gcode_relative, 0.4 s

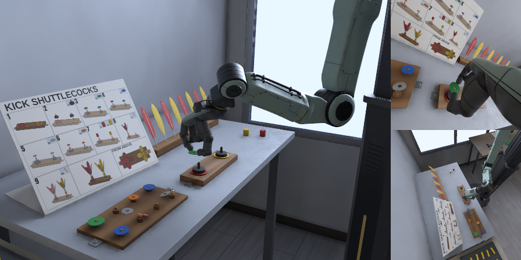R 259 399 929, -1 1 -100, 100 8 -1, 17, tips 23 31 129, 23 80 131, 8 53 78, -13 50 69. Base. Camera -632 946 1344, 81 -49 -31, -52 -85 1

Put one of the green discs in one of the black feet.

G91 G1 X11.4 Y-19.4 Z-7.9 A-0.2 B-0.2 C1.0 S1.7
